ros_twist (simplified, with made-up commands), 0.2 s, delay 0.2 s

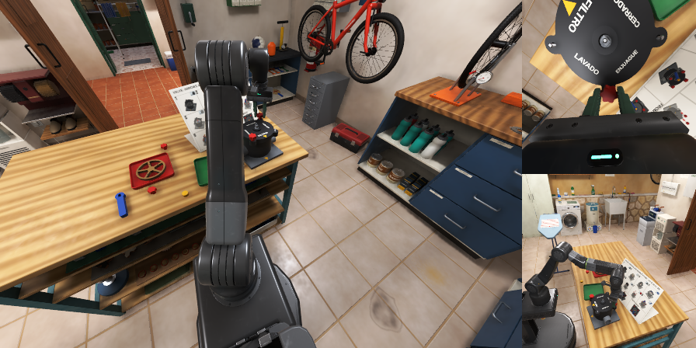R 621 -300 160, 0 0 -100, 50 87 0, 30. Base. Camera -95 -30 586, 62 -24 -74, -36 -93 0

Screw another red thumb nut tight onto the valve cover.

twist: {linear: {x: 0.000, y: 0.000, z: 0.000}, angular: {x: 0.02, y: 0.03, z: -2.19}}
gripper: {position: 0.000}
cmd_vel: {linear: {x: 0.000, y: 0.000}, angular: {z: 0.00}}
